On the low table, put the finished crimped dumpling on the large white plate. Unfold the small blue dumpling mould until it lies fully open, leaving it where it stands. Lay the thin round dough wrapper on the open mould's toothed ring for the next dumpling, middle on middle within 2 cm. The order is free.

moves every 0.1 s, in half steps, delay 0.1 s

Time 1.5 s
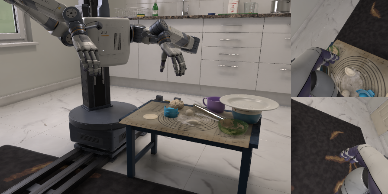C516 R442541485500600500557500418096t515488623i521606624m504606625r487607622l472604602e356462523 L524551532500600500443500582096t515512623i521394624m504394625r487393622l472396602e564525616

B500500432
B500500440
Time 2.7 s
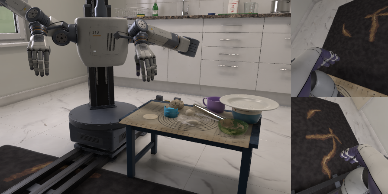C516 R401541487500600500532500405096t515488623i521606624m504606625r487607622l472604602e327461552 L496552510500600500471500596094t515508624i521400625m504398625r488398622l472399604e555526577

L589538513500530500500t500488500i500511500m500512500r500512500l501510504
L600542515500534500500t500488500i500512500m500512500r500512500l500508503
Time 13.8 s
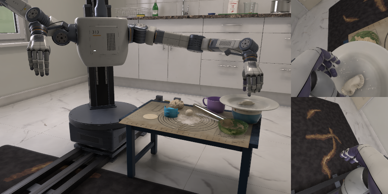C516 R401541487500600500532500405096t515488623i521606624m504606625r487607622l472604602e327461552 L617572527500600500511500599064t515502625i518403626m505445607r488442610l476432608e572524613

Lr501503481l500507466
Lm500501494l500499487
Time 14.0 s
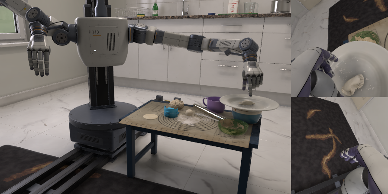C516 R401541487500600500532500405096t515488623i521606624m504606625r487607622l472604602e327461552 L617572527500600500511500599070t515511623i516396624m506456581r489460574l479463575e572524613

Lm500500496r501500498l501500498
L494500501502502501500t500493501i500514501r500500495l501500497
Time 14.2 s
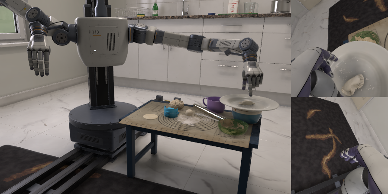C516 R401541487500600500532500405096t515488623i521606624m504606625r487607622l472604602e327461552 L617572527500600500511500599071t515512623i516395624m506457578r490460571l478461562e572524613

L477502502504508501500t499489501i499518497
L456504505508514498500t499486501i499516495l500499498
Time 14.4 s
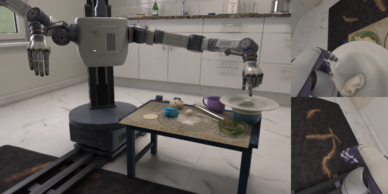C516 R401541487500600500532500405096t515488623i521606624m504606625r487607622l472604602e327461552 L617572527500600500512500599069t516511623i515398624m506457575r490460569l479462562e572524613

L431506507512524496500t500489497i501515483
L412506510517530497500t500489491
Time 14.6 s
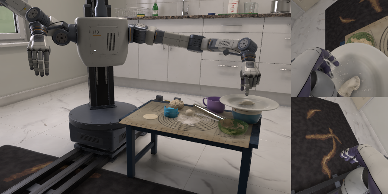C516 R401541487500600500532500405096t515488623i521606624m504606625r487607622l472604602e327461552 L613572527500600503516497599052t515502624i515413622m506457575r490460566l479461559e572524615

L398508510518534495500t501487483i500503493
L397508512518536495500t501490485i500501497
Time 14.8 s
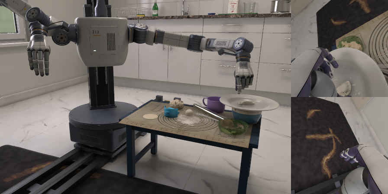C516 R401541488500600500532500405096t515488623i521606624m504606625r487607622l472604602e327461552 L605573528503600508526492596040t515494622i516422611m506457575r490460566l479461560e573524617

L394508512518536495500t500495492
L394508512517536492500t499500500i500501499m500500499e502494497
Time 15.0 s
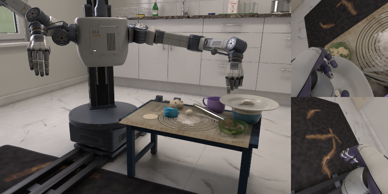C516 R401541487500600500532500405096t515488623i521606624m504606625r487607622l472604602e327461552 L594574529506599513537485592032t516486610i516421610m506457575r490460566l479461560e573524619

L392508511517536489500t500496500i501505498m500500498r500499499l500500499e501494496
L394508512517536489500t500499498i500500499m500500499r500499500l501500500e499498487
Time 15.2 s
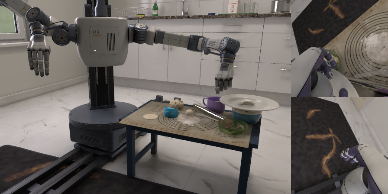C516 R401541488500600500532500405096t515488623i521606624m504606625r487607622l472604602e327461552 L584575530511598518548479585030t516485608i516423608m506457575r490460566l479461560e573524619

L394508512515536491500i500500499e496504481
L394510512514536490500m500500501r500500501l500500501e495504475
